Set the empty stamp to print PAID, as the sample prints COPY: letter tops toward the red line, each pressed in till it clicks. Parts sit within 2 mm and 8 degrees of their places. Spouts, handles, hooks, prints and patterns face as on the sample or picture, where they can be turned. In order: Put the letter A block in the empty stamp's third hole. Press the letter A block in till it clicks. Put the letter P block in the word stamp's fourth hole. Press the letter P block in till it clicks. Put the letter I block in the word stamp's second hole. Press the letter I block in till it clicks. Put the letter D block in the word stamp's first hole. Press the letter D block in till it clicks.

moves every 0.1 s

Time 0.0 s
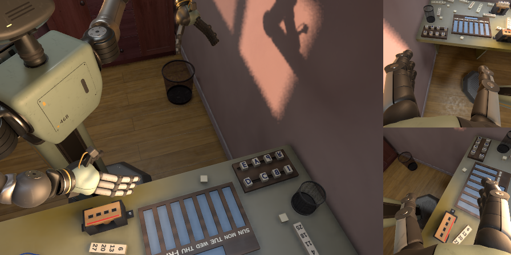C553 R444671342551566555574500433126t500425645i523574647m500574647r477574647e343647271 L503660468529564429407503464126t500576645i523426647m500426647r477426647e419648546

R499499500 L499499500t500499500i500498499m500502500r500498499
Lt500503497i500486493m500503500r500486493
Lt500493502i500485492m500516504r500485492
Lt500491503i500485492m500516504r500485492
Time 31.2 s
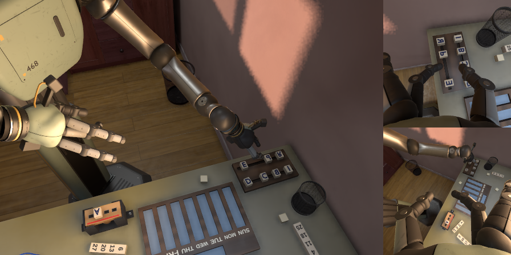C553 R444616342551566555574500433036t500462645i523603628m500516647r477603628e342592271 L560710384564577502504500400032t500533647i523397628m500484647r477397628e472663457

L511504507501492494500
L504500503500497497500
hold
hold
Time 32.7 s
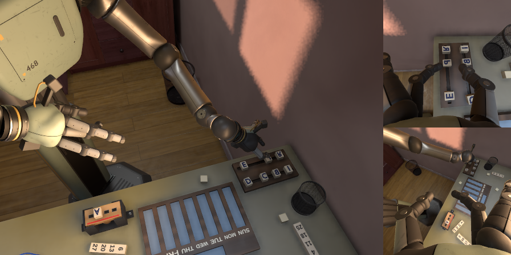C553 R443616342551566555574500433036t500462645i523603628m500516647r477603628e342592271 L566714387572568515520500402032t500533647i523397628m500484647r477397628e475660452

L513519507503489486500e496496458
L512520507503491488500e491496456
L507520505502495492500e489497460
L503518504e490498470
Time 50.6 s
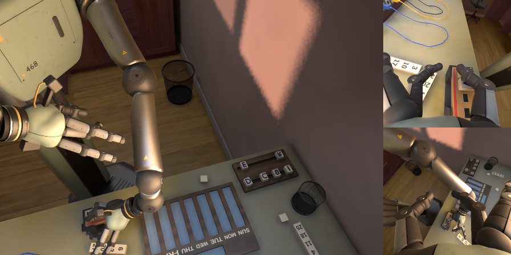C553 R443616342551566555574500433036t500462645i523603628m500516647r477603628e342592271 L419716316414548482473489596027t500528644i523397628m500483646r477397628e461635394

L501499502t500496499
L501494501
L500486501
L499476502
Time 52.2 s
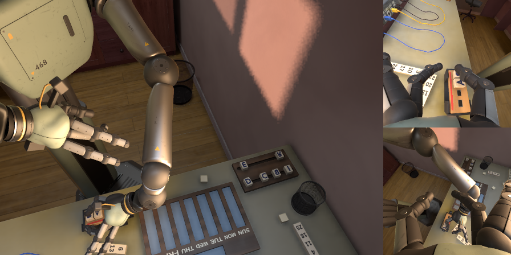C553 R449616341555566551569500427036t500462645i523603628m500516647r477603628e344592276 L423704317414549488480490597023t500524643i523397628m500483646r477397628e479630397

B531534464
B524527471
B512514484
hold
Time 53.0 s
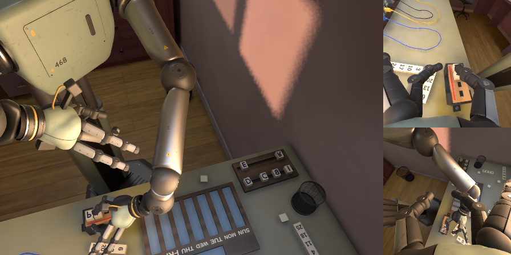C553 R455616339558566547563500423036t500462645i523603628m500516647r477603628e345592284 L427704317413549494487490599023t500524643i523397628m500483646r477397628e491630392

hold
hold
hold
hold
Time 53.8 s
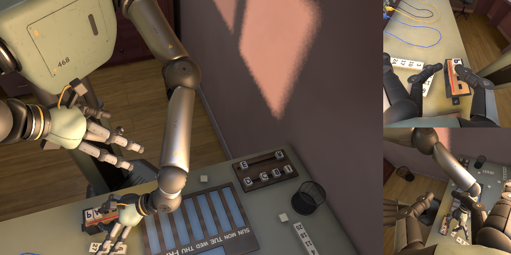C553 R456616340558566547563500423036t500462645i523603628m500516647r477603628e346592284 L433704319413549494487490599023t500524643i523397628m500483646r477397628e493630394

L538499517
L545499520
L548499521
R499499502 L550499521
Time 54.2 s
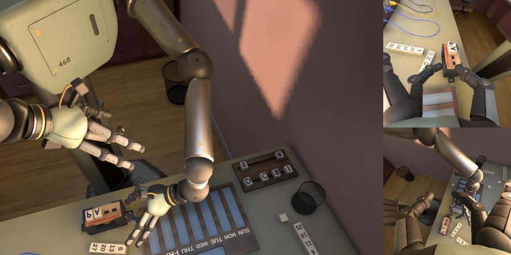C553 R456616340558566547563500423036t500462645i523603628m500516647r477603628e345592284 L453704327413549493487490599023t500524643i523397628m500483646r477397628e502627399

L550499521
L549499520
L546499520500498500500
L539499518500492500500
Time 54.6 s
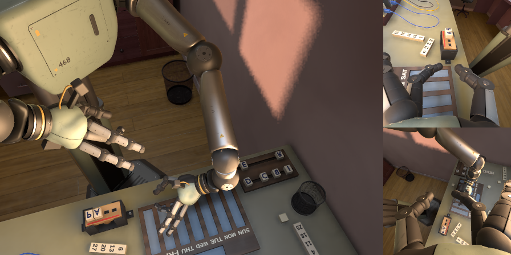C553 R456616340558566547563500423036t500462645i523603628m500516647r477603628e345592284 L474704334413549490484490598023t500524643i523397628m500483646r477397628e507623403

L530500516500486500500
L524500515500482500500e530512553
L523499514499481499500
L523498512499481499500
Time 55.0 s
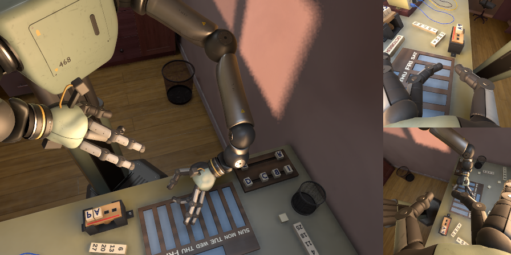C553 R456616340558566547563500423036t500462645i523603628m500516647r477603628e345592284 L486704339419549468459491591023t500524643i523397628m500483646r477397628e520627425

L522498511499481499500
L522499511499480500500
L522499512500481500500
L522499512500481499500
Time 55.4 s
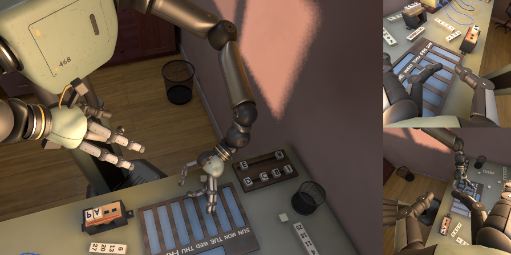C553 R456616340558566547563500423036t500462645i523603628m500516647r477603628e345592284 L496704343432550446434492575023t500524643i523397628m500483646r477397628e524634447

L522499511499481499500
L521499512499481500500
L521499512499481500500
L521499511500481499500e495504534
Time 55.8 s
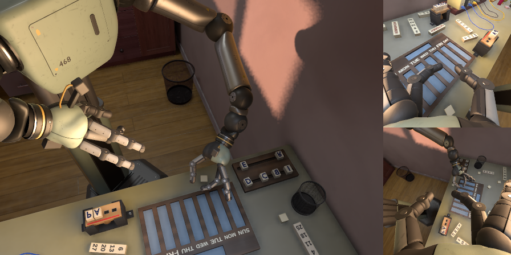C553 R456616340558566547563500423036t500462645i523603628m500516647r477603628e345592284 L505704347448550431418493556023t500524643i523397628m500483646r477397628e523638466

L521499510500480499500e494503531
L521499510499481500500e492504528
L521500511499481500500e492504525
L521500511500481499500
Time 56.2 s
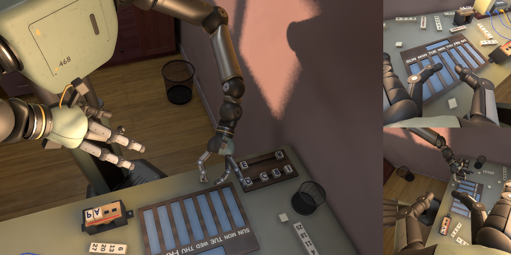C553 R456616340558566547563500423036t500462645i523603628m500516647r477603628e345592284 L515704350471551419405494530023t500524643i523397628m500483646r477397628e520640479

L520499510500481499500
L520499510500481499500
L520499510500481499500
L520499510500481499500
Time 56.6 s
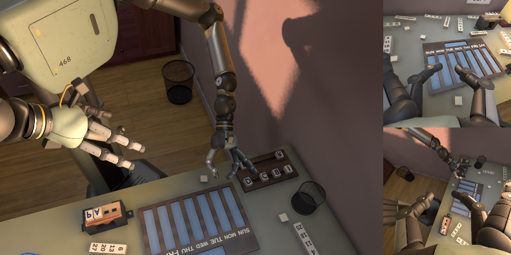C553 R456616340558566547563500423036t500462645i523603628m500516647r477603628e345592284 L524704354496551414400495502023t500524643i523397628m500483646r477397628e516641487

L521499510500481499500
L521499509500481499500
L520500509500481499500
L520500509500481500500
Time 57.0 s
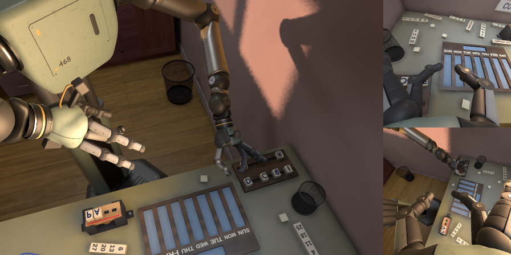C553 R456616340558566547563500423036t500462645i523603628m500516647r477603628e345592284 L536704358523552418405496470023t500524643i523397628m500483646r477397628e513643491

L521499509500481500500e497505499
L520499509501481499500
L520499509501481499500
L520499508500481500500
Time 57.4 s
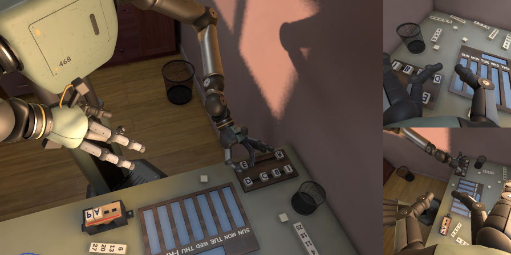C553 R456616340558566547563500423036t500462645i523603628m500516647r477603628e345592284 L546704362546552428417497445023t500524643i523397628m500483646r477397628e511646490

L520500508501481500500
L521500509501480499500
L521499509501480499500
L521500508501481500500e499510482
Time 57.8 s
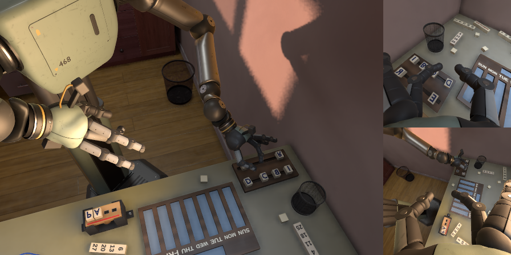C553 R456616340558566547563500423036t500462645i523603628m500516647r477603628e345592284 L556704366565553445436498423023t500524643i523397628m500483646r477397628e509651486

L521500508501481500500e500508479
L521501508501481499500e500509476
L521501508501481499500e500508474
L521502508500481500500e501507472
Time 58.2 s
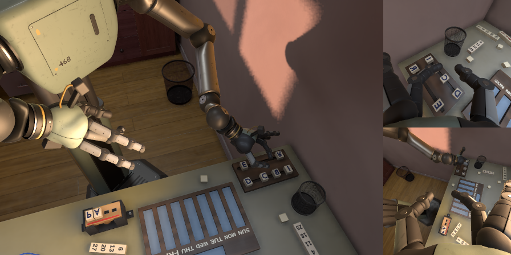C553 R456616340558566547563500423036t500462645i523603628m500516647r477603628e345592284 L565705369576553463457499410023t500524643i523397628m500483646r477397628e509655477

L519502507500482500500e502505472
L511501504500489500500
L504500502
L500499502500499499500
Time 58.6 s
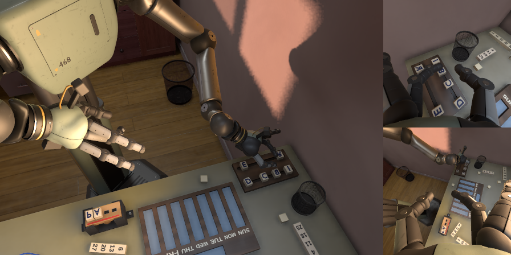C553 R456616340558566547563500423036t500462645i523603628m500516647r477603628e345592284 L570706371581554477473499404023t500524643i523397628m500483646r477397628e509656470

L499499502
hold
hold
hold
hold
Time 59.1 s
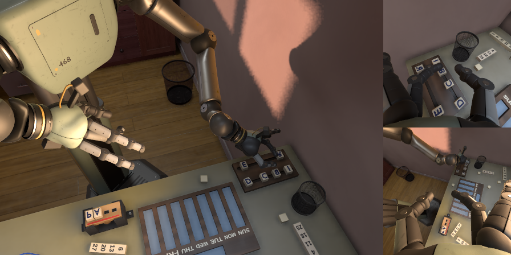C553 R456616340558566547563500423036t500462645i523603628m500516647r477603628e345592284 L570706371582553477474499404023t500524643i523397628m500483646r477397628e510656469

L500500500
hold
hold
hold
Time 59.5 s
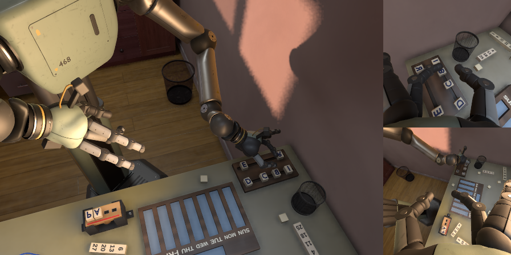C553 R456616340558566547563500423036t500462645i523603628m500516647r477603628e345592284 L571706370582553477474499404023t500524643i523397628m500483646r477397628e510656469

L508502504501492500500
L518505507501484500500
L521506506500481500500e495507464
L520508507500481501500
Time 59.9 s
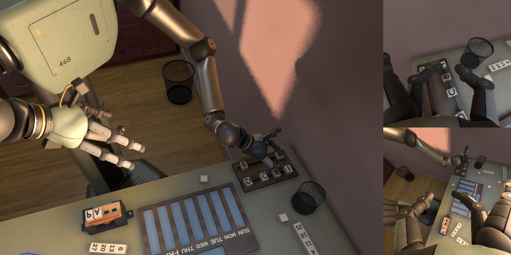C553 R456616340558566547563500423036t500462645i523603628m500516647r477603628e345592284 L578709373584554496495500400023t500524643i523397628m500483646r477397628e509657459

L519511507501481501500
L519512507501480500500
L518516506500480500500e485502449
L516521506500482500500e478502443
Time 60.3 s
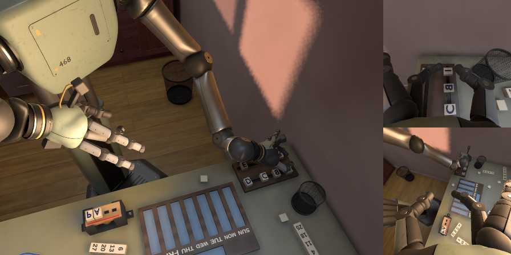C553 R456616340558566547563500423036t500462645i523603628m500516647r477603628e345592284 L587716376581554521525500403023t500524643i523397628m500483646r477397628e505659441

L510524505501488500500e478501453
L505523504501495500500e483500467
L502517504e488500480
L500510503
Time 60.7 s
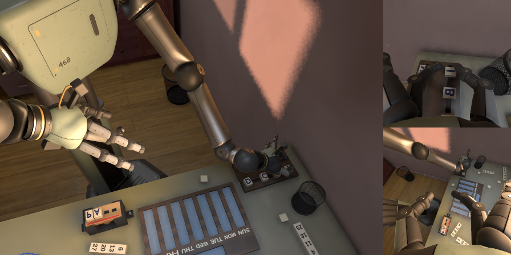C553 R456616340558566547563500423036t500462645i523603628m500516647r477603628e345592284 L589724377579554528532501405023t500524643i523397628m500483646r477397628e497659426

L499504502
hold
hold
hold
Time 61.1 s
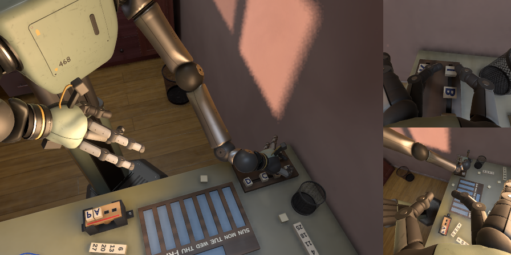C553 R456616340558566547563500423036t500462645i523603628m500516647r477603628e345592284 L589725377579554528532501405023t500524643i523397628m500483646r477397628e497659425

hold
hold
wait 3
L500498503
hold
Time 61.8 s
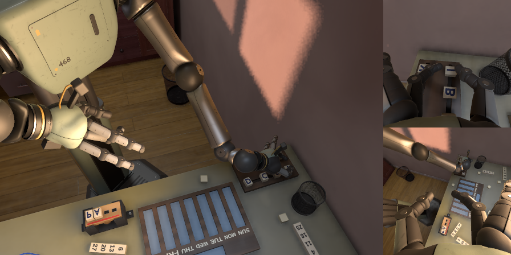C553 R456616340558566547563500423036t500462645i523603628m500516647r477603628e345592284 L589725377580554527532501405023t500524643i523397628m500483646r477397628e497659426

hold
hold
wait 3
Lt500510501
Lt500513502
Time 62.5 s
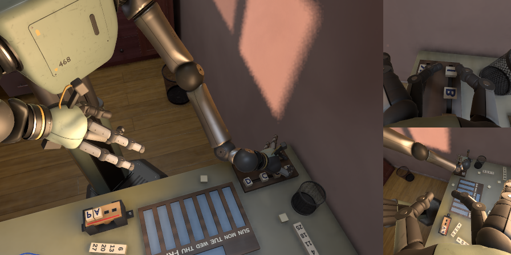C553 R456616340558566547563500423036t500462645i523603628m500516647r477603628e345592284 L589725377580554527532501405027t500528644i523397628m500483646r477397628e497659426

Lt500513502
Lt500509501
Lt500505500
hold
hold
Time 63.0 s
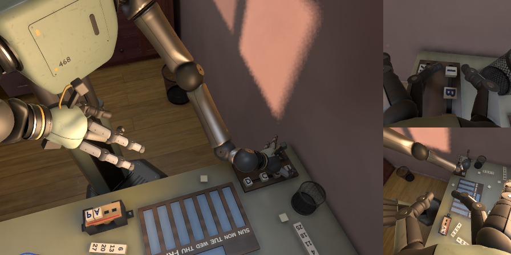C553 R456616340558566547563500423036t500462645i523603628m500516647r477603628e345592284 L589725377580554527532501405038t500539645i523397628m500483646r477397628e497659426

hold
hold
L500502502
L500507502e494499489
L500512502499500501500e491498484
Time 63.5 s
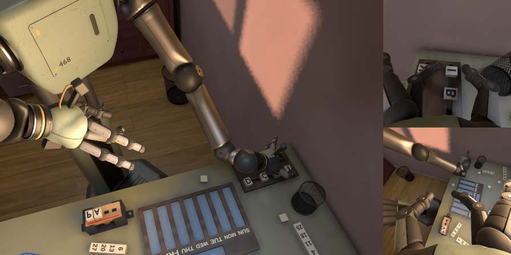C553 R456616340558566547563500423036t500462645i523603628m500516647r477603628e345592284 L590727377579554527532501405038t500539645i523397628m500483646r477397628e496659424

L500515502
L500513503500501500500
L500509502
L499507502
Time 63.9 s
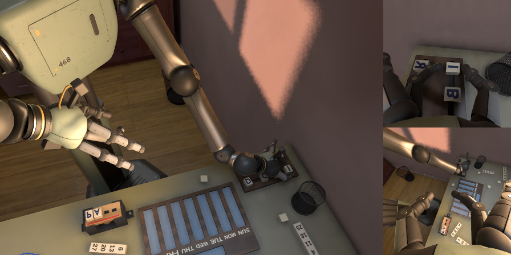C553 R456616340558566547563500423036t500462645i523603628m500516647r477603628e345592284 L590733377579555527531501405038t500539645i523397628m500483646r477397628e493658419

L499505502
hold
L499499502
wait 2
Lt500494500m500507501
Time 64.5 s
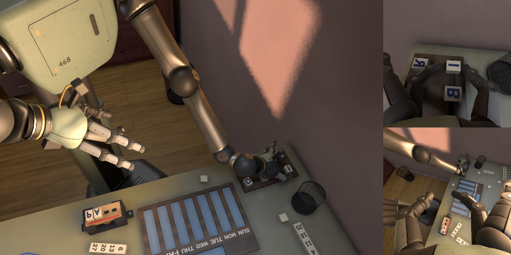C553 R456616340558566547563500423036t500462645i523603628m500516647r477603628e345592284 L590734377579555527531501405038t500539645i523397628m500483646r477397628e492657417

Lm500508500
Lt500494500m500509499
hold
Lt500495500m500506499
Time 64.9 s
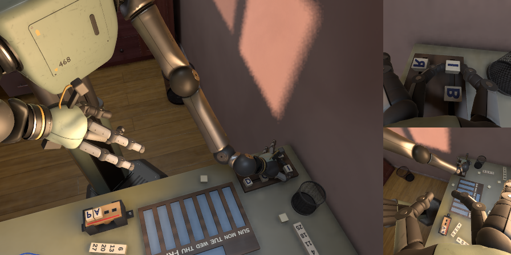C553 R456616340558566547563500423036t500462645i523603628m500516647r477603628e345592284 L590734377579555527531501405027t500535645i523397628m500490647r477397628e492657417

Lt500494499m500509497
Lt500492499m500512496
Lt500492498m500514494
Lt500490498
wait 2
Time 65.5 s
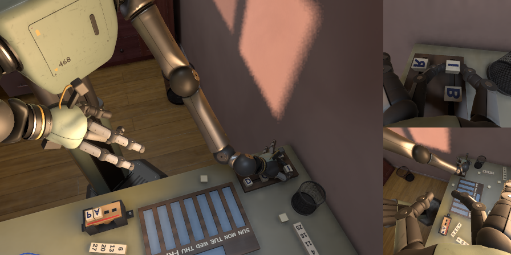C553 R456616340558566547563500423036t500462645i523603628m500516647r477603628e345592284 L590734378579555527531501405024t500534645i523397628m500492647r477397628e493657417

L499492501
L499484501
L499472502
L496462502500502500500
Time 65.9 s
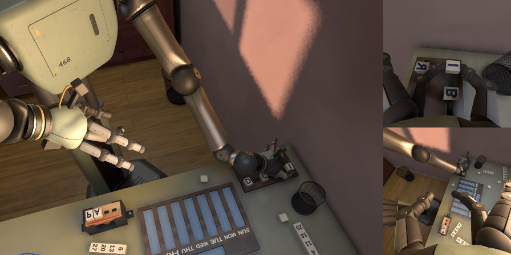C553 R456616340558566547563500423036t500462645i523603628m500516647r477603628e345592284 L590728377579555526531501405024t500534645i523397628m500492647r477397628e494660423

L490460500500508500500e514510542
L482466498500513500500e514509548
L477474496500517500500e510507546
L474480494500518500500e505505542
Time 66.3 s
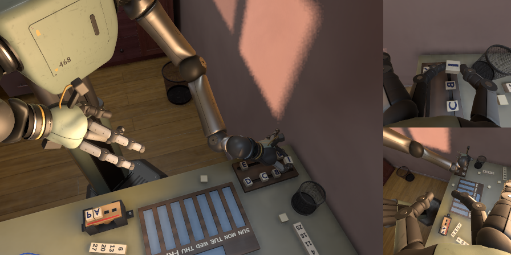C553 R456616340558566547563500423036t500462645i523603628m500516647r477603628e345592284 L583713376583555512514501401024t500534645i523397628m500492647r477397628e500663443

L471484494500519499500
L469488493500519499500
L469491493500518500500
L470493493500518500500
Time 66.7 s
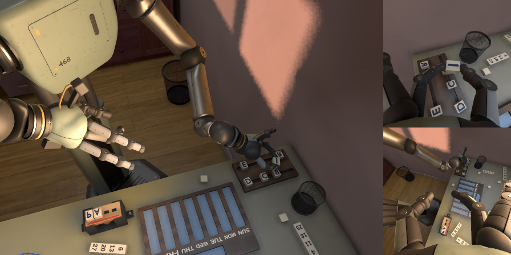C553 R456616340558566547563500423036t500462645i523603628m500516647r477603628e345592284 L570708372583555489486501401024t500534645i523397628m500492647r477397628e500665459

L469494492499519500500e495502532
L469496492499519500500e495501530
L470497493500518500500e494500528
L469498492500518500500e494499526
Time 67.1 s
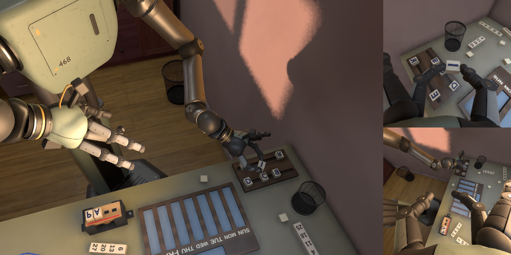C553 R456616340558566547563500423036t500462645i523603628m500516647r477603628e345592284 L556706368577555466459501409024t500534645i523397628m500492647r477397628e498666473

L469499492500519500500e495498525
L469500492500519500500e496496524
L469499492499518500500e499495521
L469499492499518500500e501493518
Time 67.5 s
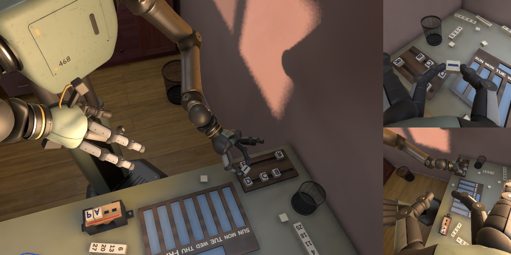C553 R456616340558566547563500423036t500462645i523603628m500516647r477603628e345592284 L542706363565554447436501423024t500534645i523397628m500492647r477397628e496664483

L470500492500519500500
L470499492500519500500
L470500492500519500500
L470499491499519500500
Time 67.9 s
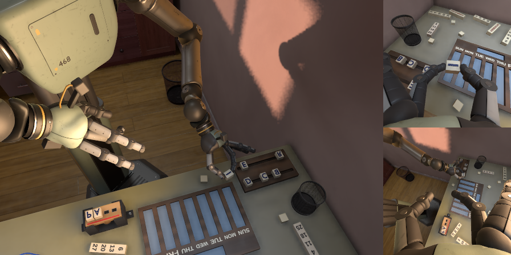C553 R456616340558566547563500423036t500462645i523603628m500516647r477603628e345592284 L529706359547554431417502444024t500534645i523397628m500492647r477397628e497661489

L470499491500518500500
L469499491500518500500e510491502
L470499491500519500500
L471499491500519500500
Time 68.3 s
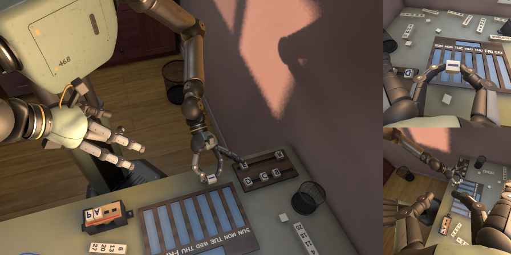C553 R456616340558566547563500423036t500462645i523603628m500516647r477603628e345592284 L515706355527554420405502469024t500534645i523397628m500492647r477397628e501658490

L470499490500519501500
L470499491500518501500
L469499491499519500500
L469499490499519500500
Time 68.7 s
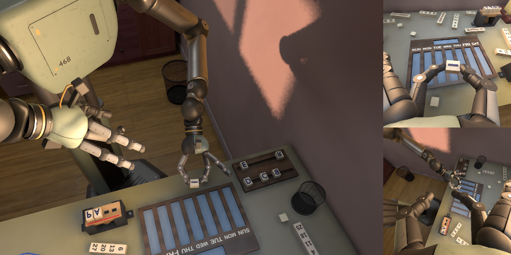C553 R456616340558566547563500423036t500462645i523603628m500516647r477603628e345592284 L501706350504554416400502497024t500534645i523397628m500492647r477397628e504656488

L470499490500518500500
L470498490500518500500
L469499490500519500500
L469499490500519500500e511497476
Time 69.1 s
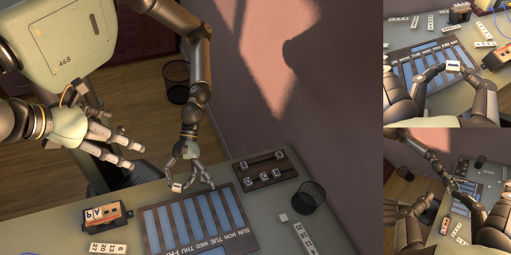C553 R456616340558566547563500423036t500462645i523603628m500516647r477603628e345592284 L487706346481554418403502524024t500534645i523397628m500492647r477397628e506656481

L470499490500519500500
L470499490500518500500
L469499490500518500500
L470499490500518500500
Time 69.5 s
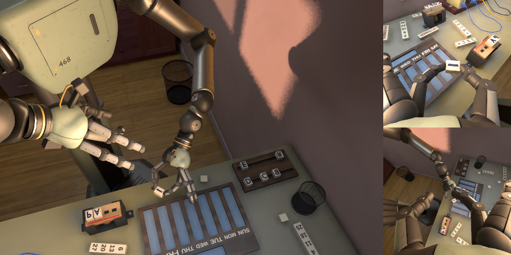C553 R456616340558566547563500423036t500462645i523603628m500516647r477603628e345592284 L474706341459554426413502550024t500534645i523397628m500492647r477397628e510656469

L469499489500519500500
L469499489500519500500
L469499489500519500500
L470499490500518500500
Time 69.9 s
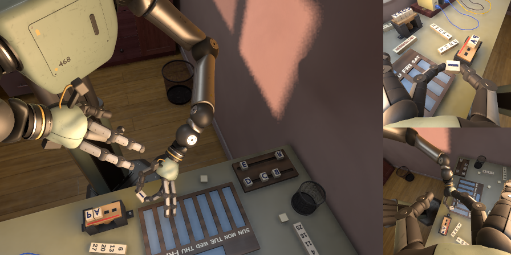C553 R456616340558566547563500423036t500462645i523603628m500516647r477603628e345592284 L460706337440554441431502572024t500534645i523397628m500492647r477397628e511655453

L469499490500518500500
L468499489500518499500
L467500489500519499500e495487450
L469501490500519500500
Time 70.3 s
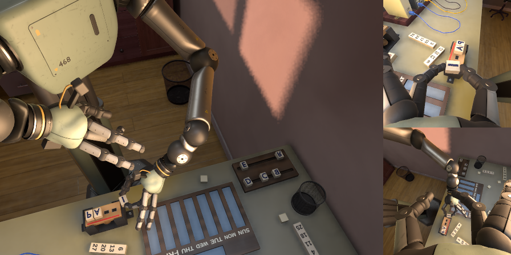C553 R456616340558566547563500423036t500462645i523603628m500516647r477603628e345592284 L448706333428554457450502587024t500534645i523397628m500492647r477397628e509652434

L481500494500511500500
hold
hold
hold
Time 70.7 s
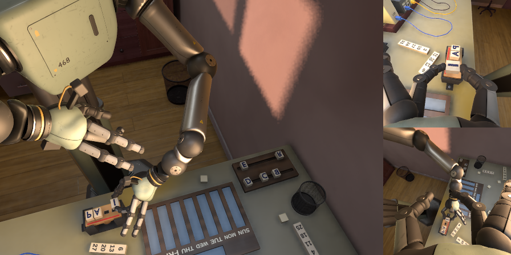C553 R456616340558566547563500423036t500462645i523603628m500516647r477603628e345592284 L441706330422554467463502593024t500534645i523397628m500492647r477397628e507649427

hold
hold
L499500499500501500500
L499501499
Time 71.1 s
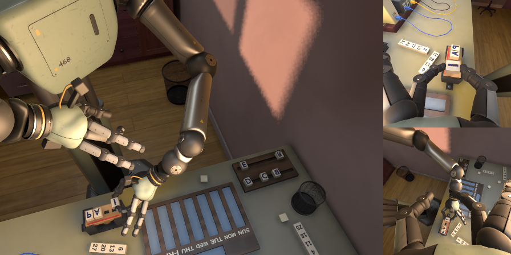C553 R456616340558566547563500423036t500462645i523603628m500516647r477603628e345592284 L441706330422554467463502593024t500534645i523397628m500492647r477397628e507649426

hold
hold
hold
L495500501
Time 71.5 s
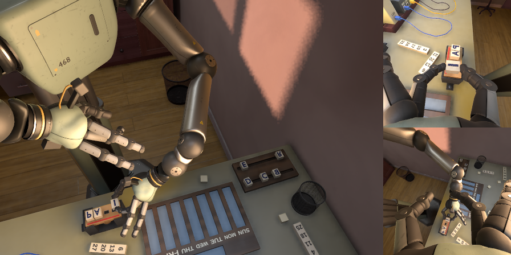C553 R456616340558566547563500423036t500462645i523603628m500516647r477603628e345592284 L441707330422554468463502593024t500534645i523397628m500492647r477397628e507649425

L488502499500501500500
L480505496500503500500
L476507495500504499500
L479506496500503499500
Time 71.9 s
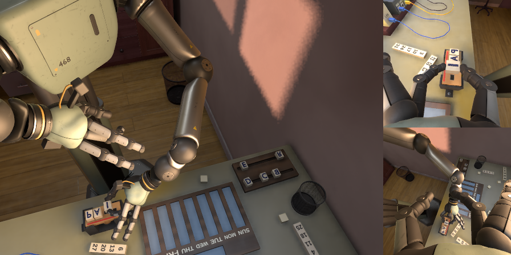C553 R456616340558566547563500423036t500462645i523603628m500516647r477603628e345592284 L433709328421554471467502594024t500534645i523397628m500492647r477397628e503650421

L486504499499502500500
L494502501499501500500
hold
hold
